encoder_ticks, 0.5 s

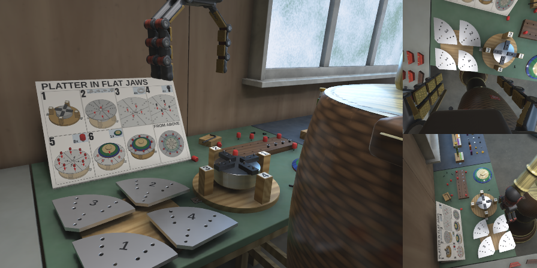R joints -33 -5 30 121 -2 33 16, 348 203 1146, 0 -2 -100, 33 -94 2, 132. Torso joints 411. Camera -98 412 1202, 85 -43 -32, -44 -90 3
1668,1994,2393,3429,2023,2429,2232,132,411

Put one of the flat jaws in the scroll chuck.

1535,2090,2434,3363,2044,2353,2179,132,411
